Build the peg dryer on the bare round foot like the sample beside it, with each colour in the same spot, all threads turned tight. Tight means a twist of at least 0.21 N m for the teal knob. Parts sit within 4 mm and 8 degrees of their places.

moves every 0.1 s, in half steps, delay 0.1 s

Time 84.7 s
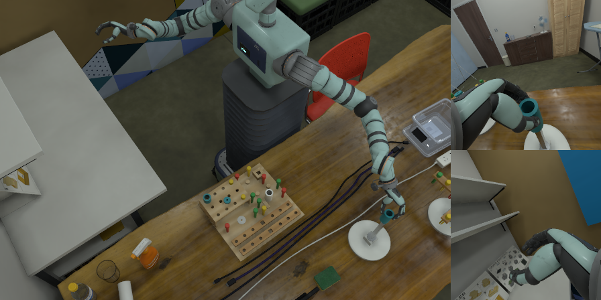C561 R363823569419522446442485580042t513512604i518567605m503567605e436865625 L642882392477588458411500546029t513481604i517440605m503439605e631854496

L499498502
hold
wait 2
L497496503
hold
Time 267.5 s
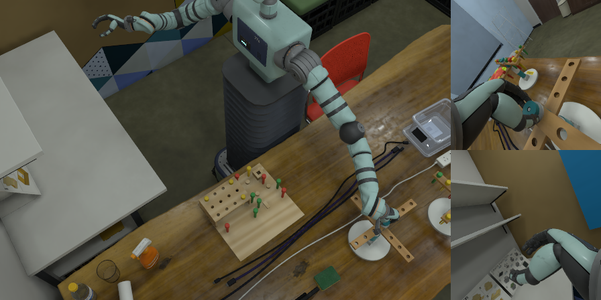C561 R363813569419523446442485580042t513512604i518567605m503567605e436854627 L643896390501600500401501487023t514478604i518442605m503443605e611842461

L499496504499588502500
L499496502499590502500
L499496502500590500500t499473489
L499494502498576499500
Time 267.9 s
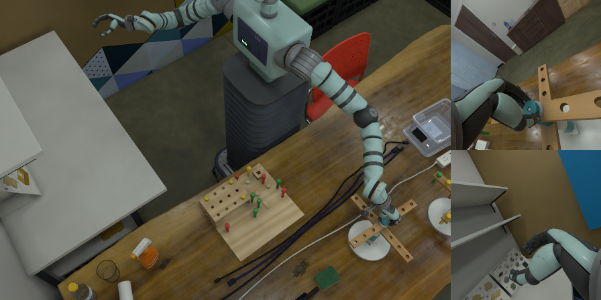C561 R363813569419522446442485580042t513512604i518567605m503567605e436854626 L643897391500600501414500550023t516478604i518442605m503444604e625840477

L500494500498540501500
L500494500499512502500
hold
Lt497473490i500520493m501506498
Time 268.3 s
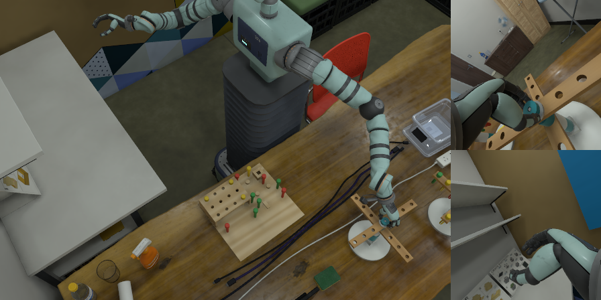C561 R363813569419522446442485580042t513512604i518567605m503567605e436854626 L643897391500600500436500577023t516478604i517442605m503444604e630837482

L499494502500514500500
L499496502500544500500
L499494502498556499500
L501494502498536499500e510482507
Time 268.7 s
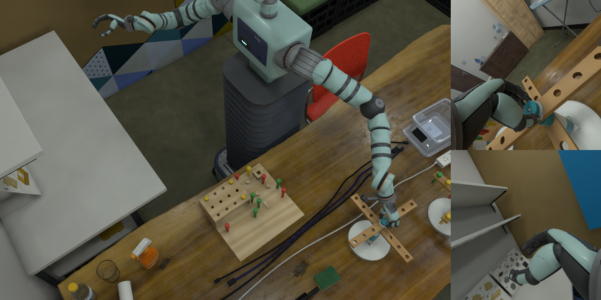C561 R363813569419523446442485580042t513512604i518567605m503567605e436854626 L643897391500600501448499585023t514478604i519442605m503443604e631835483

hold
hold
hold
L498496501502534501500t497473489i498519493m501506498
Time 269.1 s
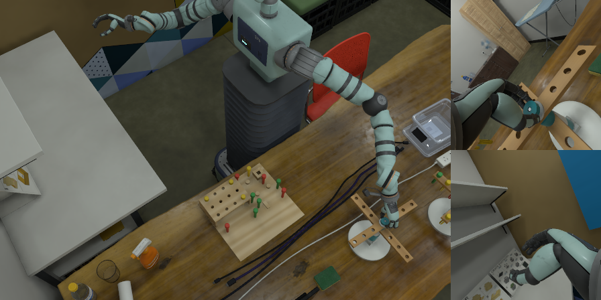C561 R363813569419522446442485580042t513512604i518567605m503567605e436853627 L643897391500600500461500592023t515478604i519442605m503444605e632833484

L499494502500562500500
L499494502498546499500
L499494502
L499494502500504500500
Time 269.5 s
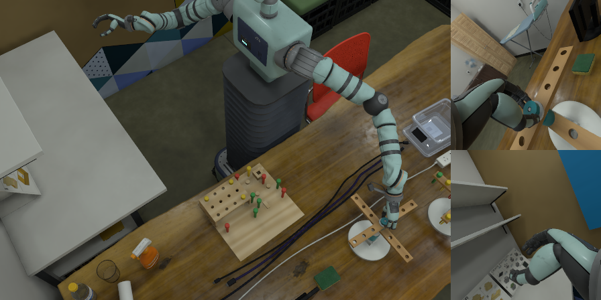C561 R363813569419522446442485580042t513512604i518567605m503567605e436853627 L643897391500600500489500599023t514478604i518442605m503443605e633832484

hold
hold
L499494502500534500500
L499494502500564500500
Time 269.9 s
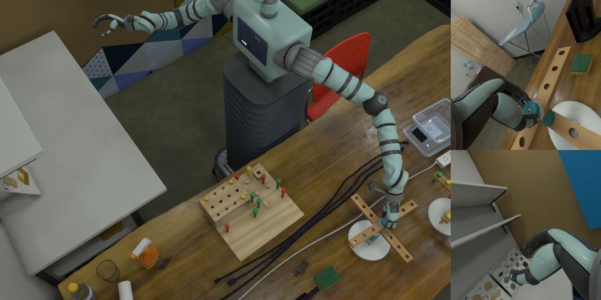C561 R363813569419523446442485580042t513512604i518567605m503567605e436853626 L643897391500600500490500599023t514478604i517442605m503443605e632832484

L498494501499548502500
Lt496474489
hold
hold
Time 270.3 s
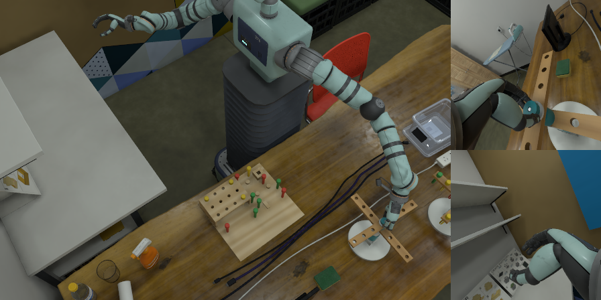C561 R363813569419522446442485580042t513512604i518567605m503567605e436853626 L643897391499600500520500598023t515478604i517442605m503443605e630836481

L499494502501536498500
L499494502501564498500t494474489
L497494503500546500500
L497494503500518500500
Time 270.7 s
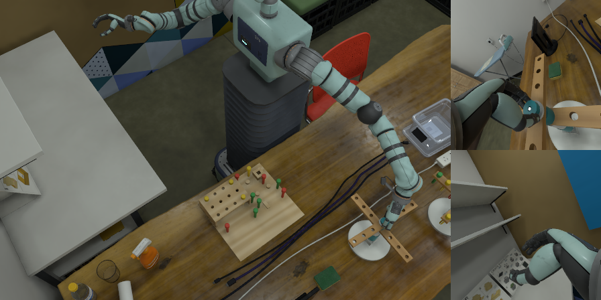C561 R363813569419522446442485580042t513512604i518567605m503567605e436853627 L643897391500600500542500591023t515477604i517441605m503443605e626837475

hold
hold
hold
hold
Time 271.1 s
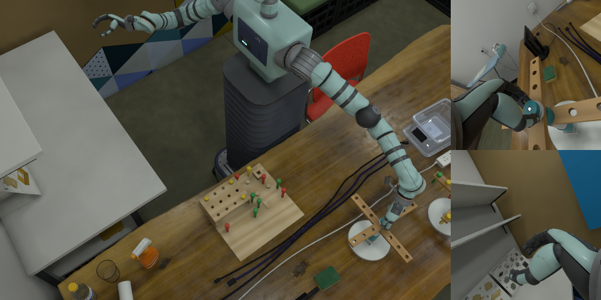C561 R363813569419522446442485580042t513512604i518567605m503567605e436853627 L643897391500600500548500588023t515477604i517441605m503443605e625837473

Lt496487496i500511497m501504499
Lt500499500i500500501m500501500
Lt500501500i500499500m500499500
Lt499501500i500499500m500498500
Lt499502500i500498500m500498500
Lt499502500i500498500m500497500
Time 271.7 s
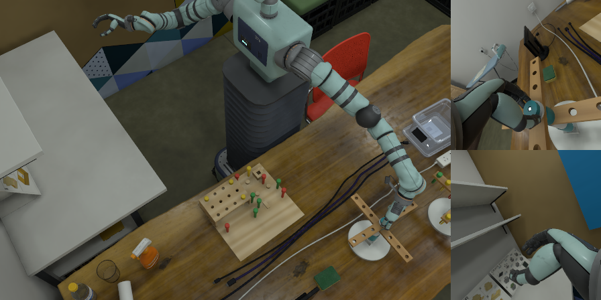C561 R363813569419522446442485580042t513512604i518567605m503567605e436853627 L643896391500600500548500588027t515480604i517439606m503441605e625837473

Lt499508500i500493500m500493500
Lt499507500i500494500m501493500
Lt499505500i500498500m501496500
Lt499502500
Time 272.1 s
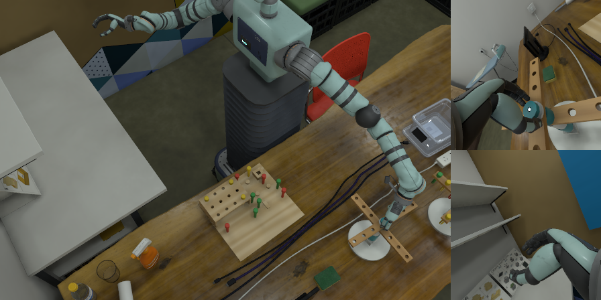C561 R363813569419523446442485580042t513512604i518567605m503567605e436853627 L643896391500600500549500587040t514486604i517433606m503434605e625837473

L495488503
L488472505500502500500
L460476515500506500500
L421500529500512500500
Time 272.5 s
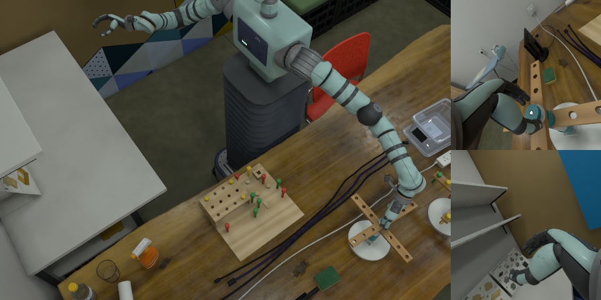C561 R363813569419523446442485580042t513512604i518567605m503567605e436853626 L641893392500600500550499587040t513487604i517434606m504434605e626836475

L395520538500514500500
L384526541499516502500
L380528540499518502500
L381530538499518502500
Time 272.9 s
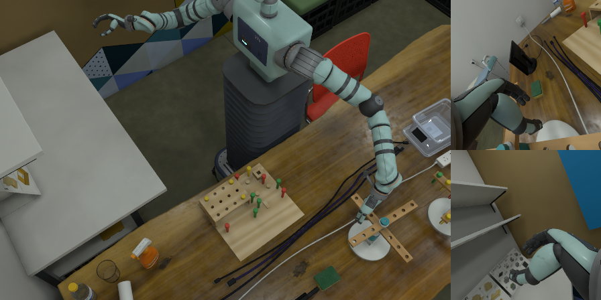C561 R363813569419522446442485580042t513512604i518567605m503567605e436853626 L618898400501600500559499581040t513487604i517434606m504434605e631839487

L382530539499518502500
L382530541501516502500
L380528540501516502500e484532506
L380528540499518502500
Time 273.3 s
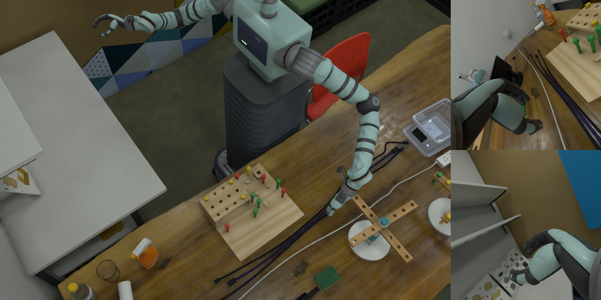C561 R363813569419523446442485580042t513512604i518567605m503567605e436853626 L593905408500600500568500573040t513487604i517434606m504434605e630844491

L382528539500518500500
L384528539502516501500
L382528539501516502500e461544491
L382528539499518502500e453550490
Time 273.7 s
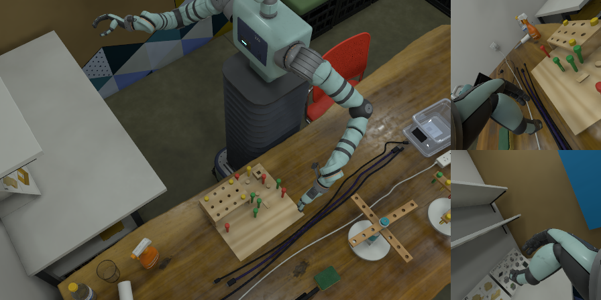C561 R363813569419523446442485580042t513512604i518567605m503567605e436854626 L567912417501600500577499564040t513487604i517434606m504434605e625851491

L385528537500518500500e450548487
L385528537500516500500e444548486
L387528538500516500500e439546488
L389526536501516502500e436542490
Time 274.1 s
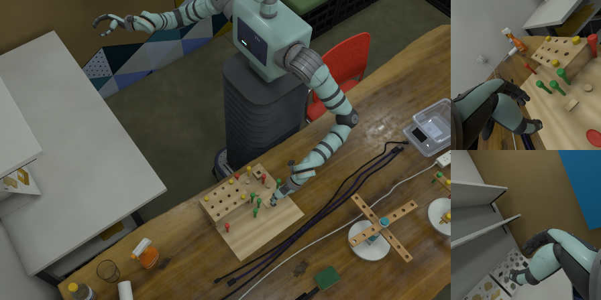C561 R363813569419523446442485580042t513512604i518567605m503567605e436854626 L541919425501600500584500554040t513487604i517434606m504434605e613862488

L412526531501512502500
L446526520500508500500
L474518511
L491506504499502502500
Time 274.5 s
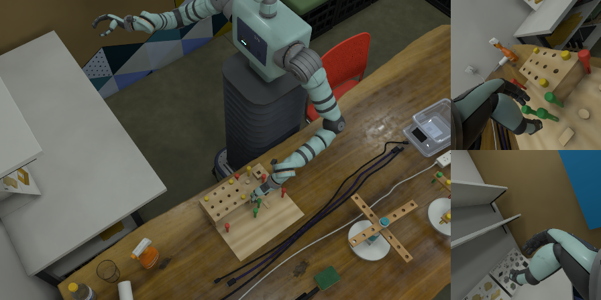C561 R362813569419523446442485580042t513512604i518567605m503567605e436853626 L525925431501600500588499547040t513487604i517434606m504434605e601870487

L502500501
L504498501
hold
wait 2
L504498499
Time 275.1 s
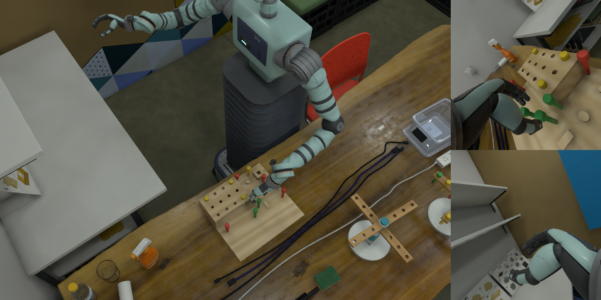C561 R363813569419523446442485580042t513512604i518567605m503567605e436853627 L524926431500600500589500546040t513487604i517434606m504434605e600870487

hold
hold
hold
L499516502t500498500i501502500m500502500
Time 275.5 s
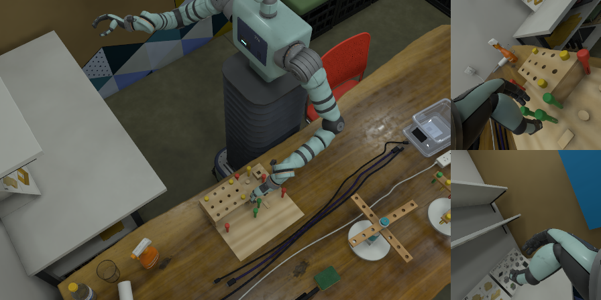C561 R363813569419523446442485580042t513512604i518567605m503567605e436853627 L525926431500600500589500546040t513487604i517434606m504434605e601870487

L499534502t500492499i500506499m500503499
L500536500t499498500i500503500m500502500
L500530500t500495499i500505499m500502499
L500516500t501487497i500510498m500505499
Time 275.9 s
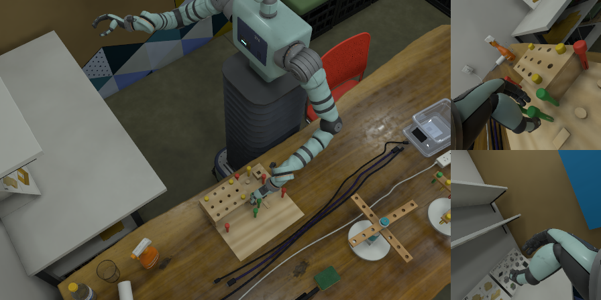C561 R363813569419523446442485580042t513512604i518567605m503567605e436853627 L525933431500600500589500546033t513483604i517438605m504436605e599871487

Lt500500501i500502500m500500501
L501498502t500493499i500504499m500503500
Lt499506502i500495501m500500501
hold
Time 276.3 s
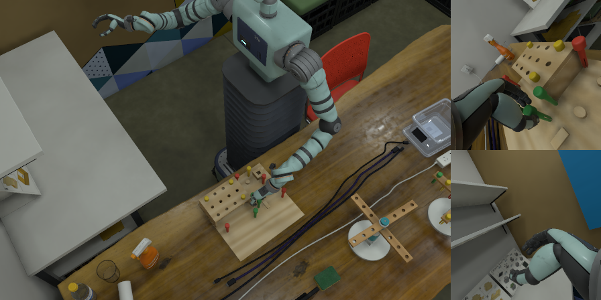C561 R363813569419523446442485580042t513512604i518567605m503567605e436853627 L524934431500600500589500546023t513477604i517443605m504439605e598872488

hold
Lt500495500i500505500m500505500
Li500510500m500511500
Lt500493500i500506500m500505500
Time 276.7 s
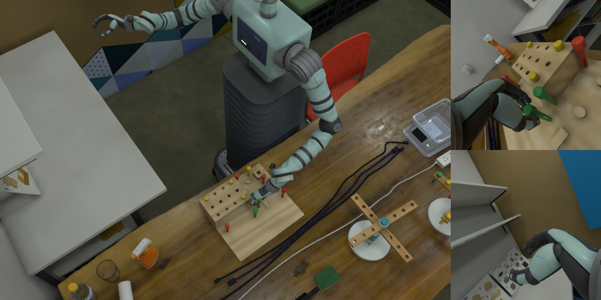C561 R363813569419523446442485580042t513512604i518567605m503567605e436853627 L524934431500600500589500546025t513479605i517442605m504441605e598872488

Lt500495500i500505500m500505500
Lt500499500i500501500m500501500
Lt500496499i500504499m500503499
Lt501492497i500506498m500504498
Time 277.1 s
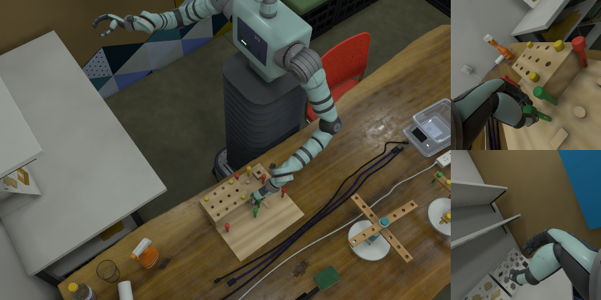C561 R363813569419523446442485580042t513512604i518567605m503567605e436853627 L524934431500600500589500546016t513475605i517447606m504446606e598872488

Lt501489496i500507497m500504498
L502484501i500506498
L506460500t501489497i500507498m500505499
L519438499500494500500
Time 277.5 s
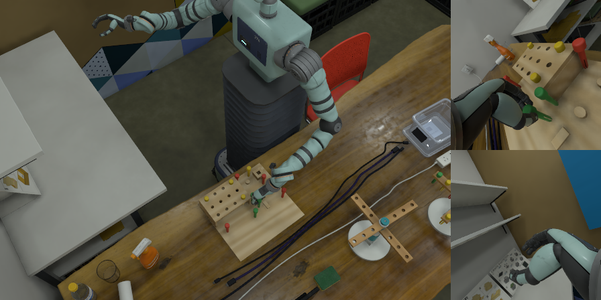C561 R363813569419523446442485580042t513512604i518567605m503567605e436853627 L525932431500600500589500546013t513474604i518449605m503447605e598872487

L540426497500484500500e539486518
L568430495500472500500e546484534
L595442494500462500500e552480549
L610452493500456500500e554476557
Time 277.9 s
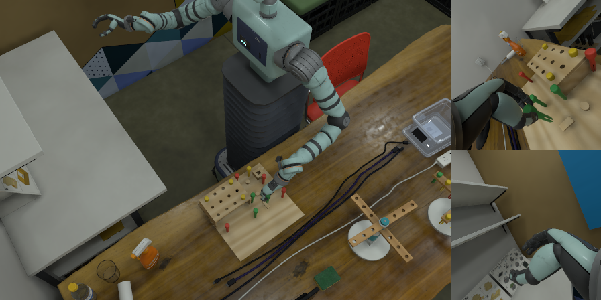C561 R363813569419523446442485580042t513512604i518567605m503567605e436854626 L536918430500600500580500559013t513474604i518449605m503448606e607868491

L619456491500452500500e547476560
L619458491500452500500e541476560
L619460491500452500500e534476556
L619460491501452498500e530476548
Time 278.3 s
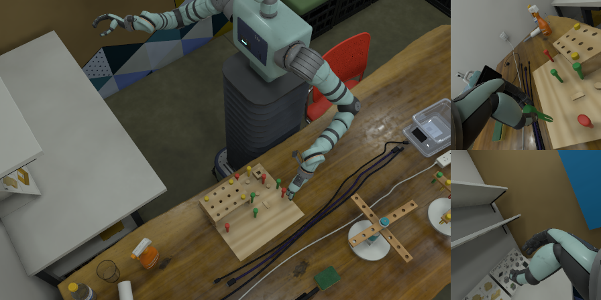C561 R363813569419522446442485580042t513512604i518567605m503567605e436854626 L561909428499600500555500583013t513474604i518449605m503448606e617863504

L619458491501452498500e527476543
L617458490500454500500e522478538
L617460490500454500500e520478533
L619460491501452498500
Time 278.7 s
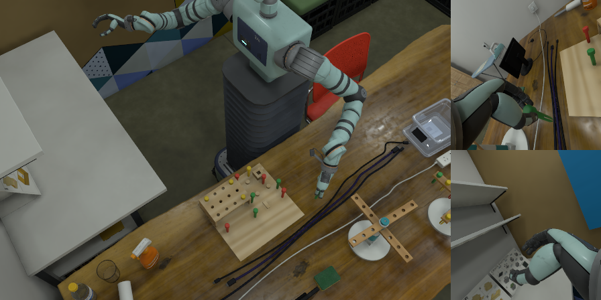C561 R363813569419523446442485580042t513512604i518567605m503567605e436854626 L587900425499600500523500597013t513474604i518449605m503448606e624857513

L619458491499452498500
L615458490499452498500
L611460491501454498500
L592472491501462498500
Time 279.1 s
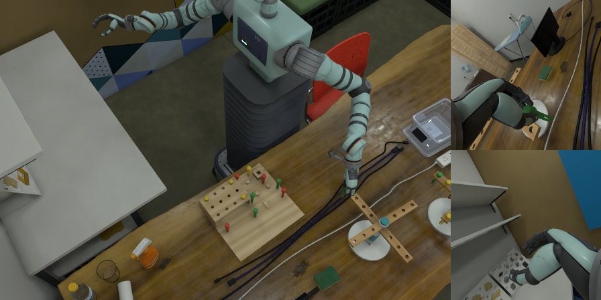C561 R363813570419522446442485580042t513512604i518567605m503567605e436854626 L612891423499600500488500599013t513474604i518449605m503448606e628852517

L562490495501476498500
L532500499500486500500
L511500499
hold
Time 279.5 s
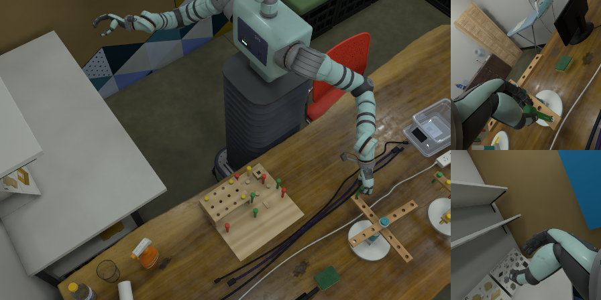C561 R363813569419522446442485580042t513512604i518567605m503567605e436854626 L623889422499600500472499596013t513474604i518449605m503448606e630850517

L500498500499500498500i499506498m501506497
hold
hold
L496502501499500498500
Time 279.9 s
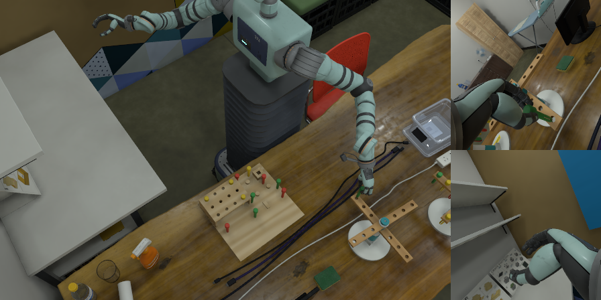C561 R363813569419522446442485580042t513512604i518567605m503567605e436854626 L624889422500600500472500596013t513474604i518449605m504448605e629850517

L492508500496500493500
L494512498
L496516499
L498530499
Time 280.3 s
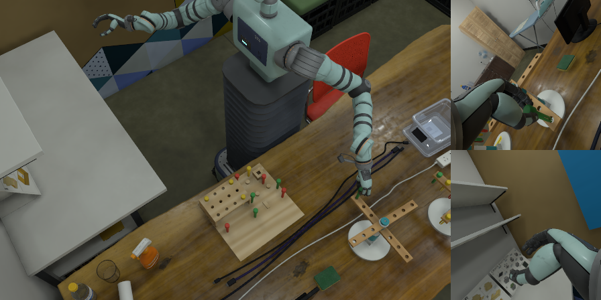C561 R363813569419522446442485580042t513512604i518567605m503567605e436854626 L623892422503600498472503596013t513474604i518449605m504448605e628852518

L500544500
L500554500
L500558500
L499546502
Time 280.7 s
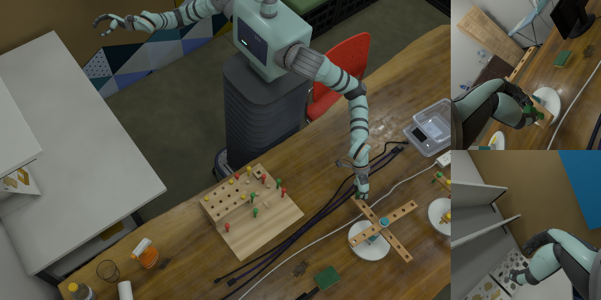C561 R363813569419522446442485580042t513512604i518567605m503567605e436854626 L623903422503600498472503596013t513474604i518449605m504448605e624856518

L499530502
L500512500
hold
hold
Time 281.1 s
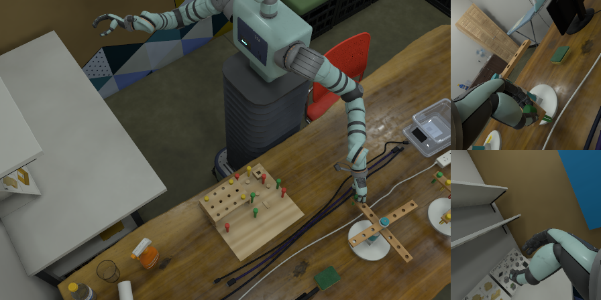C561 R363813569419522446442485580042t513512604i518567605m503567605e436854626 L623909422503600498472503596013t513474604i518449605m504448605e622859518

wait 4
L498498499
hold
hold
Lt500492498i499504499m500504499
Lt500497500i500501500m500501500
Lt500501500i500499500m500499500
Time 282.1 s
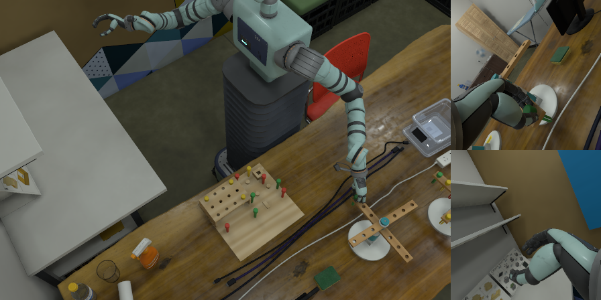C561 R363813569419522446442485580042t513512604i518567605m503567605e436854626 L622908421503600498472503596013t513474604i518449605m504448605e622859518

Lt500501500i500499500m500499500
Lt500502500i500498500m500498500
Lt500502500i500497500m500498500
Lt500506500i500494500m500494500
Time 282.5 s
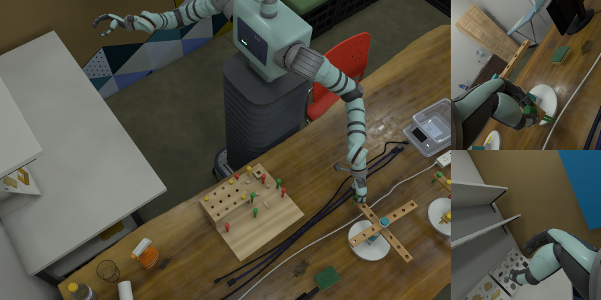C561 R363813569419522446442485580042t513512604i518567605m503567605e436854626 L622908421503600498472503596017t513476605i518447605m504446606e622859518

Lt500506500i500493500m500493500
Li500494500
hold
hold
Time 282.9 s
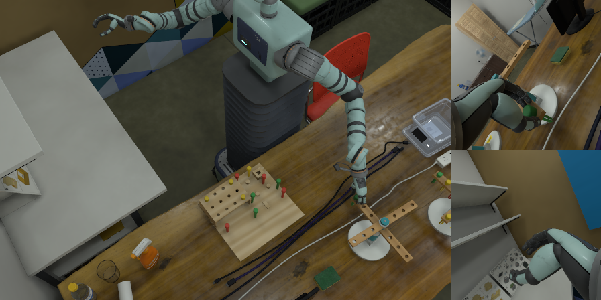C561 R363813569419522446442485580042t513512604i518567605m503567605e436854626 L622908421503600498472503596030t513482605i518440605m504439606e622859518

hold
L499494502
L493474502
L480456503500502500500
L440472507500506500500
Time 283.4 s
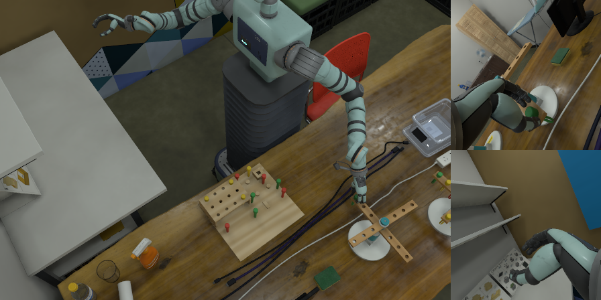C561 R363813569419522446442485580042t513512604i518567605m503567605e436854626 L621905422503600498472503596031t513482605i518439605m504438606e622859518

L397498512502510501500
L375512514502512501500
L369516514501514502500
L369518514501514502500
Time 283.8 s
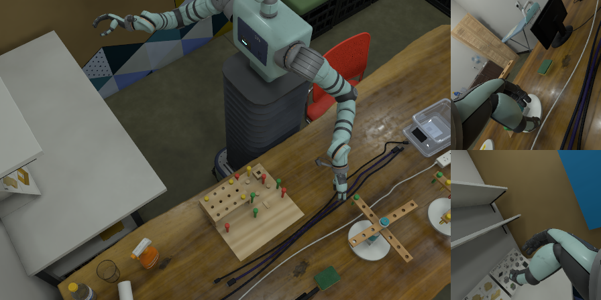C561 R363813570419522446442485580042t513512604i518567605m503567605e436854626 L599905425503600498479503598031t513482605i518439605m504438606e617864519

L371518514501514502500
L372518519501514502500e444536492
L372518523501514502500e458526486
L372518525501514502500e472516475
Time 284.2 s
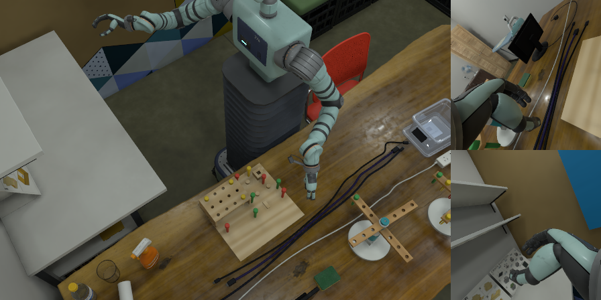C561 R363813569419523446442485580042t513512604i518567605m503567605e436854626 L570909429502600498489502599031t513482605i518439605m504438606e604873518

L375518530501514502500e466518475
L375518534502512501500e462518472
L377518537502512501500e455520474
L378516539501514502500e454518472
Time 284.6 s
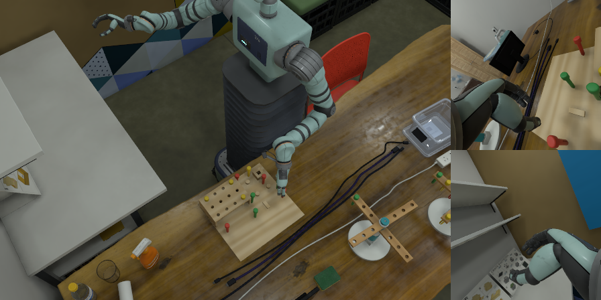C561 R363813569419523446442485580042t513512604i518567605m503567605e436853626 L539914437502600499500501600031t513482605i518439605m504438606e593878511

L379516544501514502500e451516469
L380516546501512502500e448514464
L380516546501512502500e443510460
L383516545501514502500e436510463
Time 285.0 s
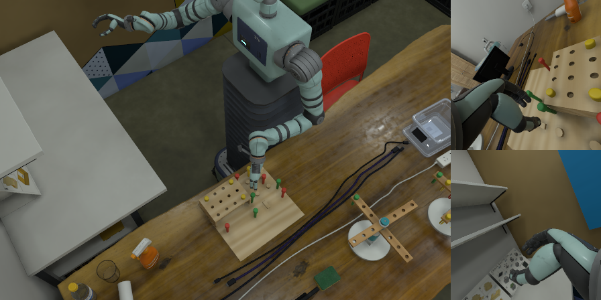C561 R363813570419523446442485580042t513512604i518567605m503567605e436854626 L512919447501600499510501600031t513482605i518439605m504438606e581881504

L392516541503512503500e437506459
L423520530501508502500e453502468
L458522517502506501500e472498483
L483512508
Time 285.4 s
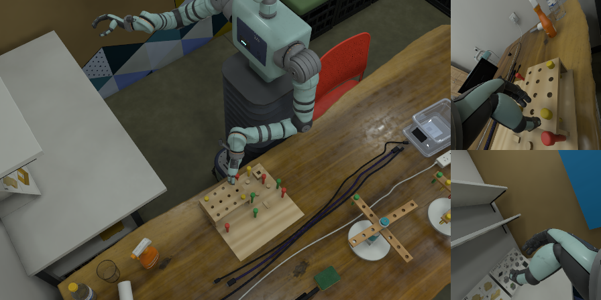C561 R362813569419523446442485580042t513512604i518567605m503567605e436854626 L495923454501600499516501599031t513482605i518439605m504438606e572882498

L497502503
hold
hold
hold
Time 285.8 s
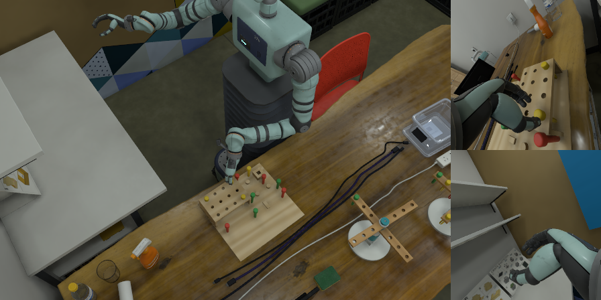C561 R363813570419523446442485580042t513512604i518567605m503567605e436853627 L493924455500600500517500599031t513482605i518439605m504438606e570882498

hold
L504498499
hold
hold
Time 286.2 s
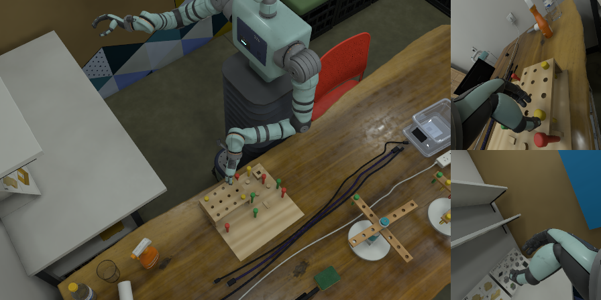C561 R362813569419523446442485580042t513512604i518567605m503567605e436853626 L493924454500600500517500599031t513482605i518439605m504438606e570882497

hold
L505516497
L506534493
L504536495
L502532499
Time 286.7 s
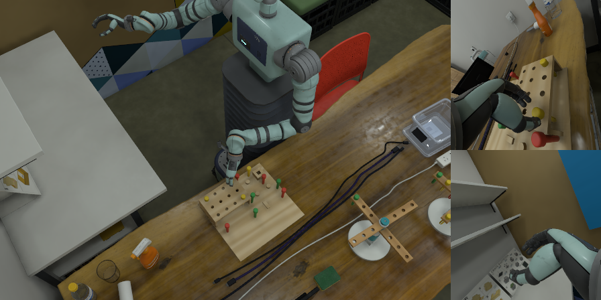C561 R362813570419523446442485580042t513512604i518567605m503567605e436853626 L494928454500600500517500599031t513482605i518439605m504438606e571882497

L502518501
hold
hold
hold
hold
